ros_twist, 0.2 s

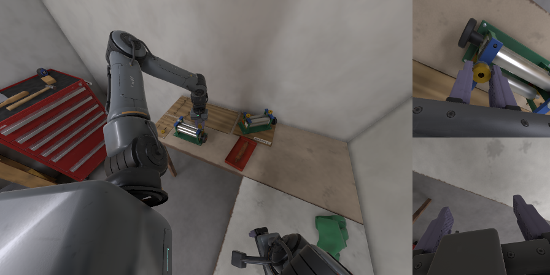R 319 24 243, 0 0 -100, 0 -100 0, 94. L 217 651 126, 0 0 -100, -97 24 0, 27. Base. Head 82 52. Camera 171 74 755, 9 61 -79, 99 -14 0

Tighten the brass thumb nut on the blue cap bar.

right_twist: {linear: {x: 0.000, y: 0.000, z: 0.000}, angular: {x: 0.00, y: 0.00, z: 0.00}}
right_gripper: {position: 0.094}
left_twist: {linear: {x: 0.000, y: 0.000, z: 0.000}, angular: {x: 0.00, y: 0.00, z: 0.00}}
left_gripper: {position: 0.000}
cmd_vel: {linear: {x: 0.000, y: 0.000}, angular: {z: 0.00}}
head: {pan: 0.00, tilt: 0.00}
